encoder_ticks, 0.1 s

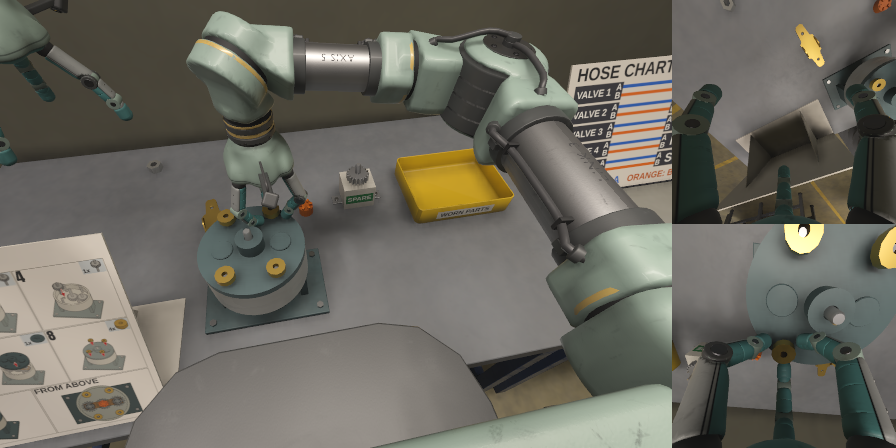R joints 91 9 -85 95 -128 117 159, 461 28 168, 0 0 -100, 38 93 0, 34, tips 0 -25 147, 21 12 147, -22 13 146. L joints 120 39 -110 77 -106 116 -93, 554 288 308, 0 0 -100, 0 -100 0, 142, tips 0 82 147, 71 -41 147, -71 -41 147. Torso joints 348. Camera 101 -12 575, 60 -11 -79, -18 -98 0
3081,2156,1085,3132,588,3382,3855,34,0,-25,147,21,12,147,-22,13,146,3412,2490,797,2929,837,3368,987,142,0,82,147,71,-41,147,-71,-41,147,348

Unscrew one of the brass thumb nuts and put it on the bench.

3081,2155,1084,3130,590,3381,3849,28,0,-21,147,17,10,147,-19,11,146,3412,2490,797,2929,837,3368,987,142,0,82,147,71,-41,147,-71,-41,147,348
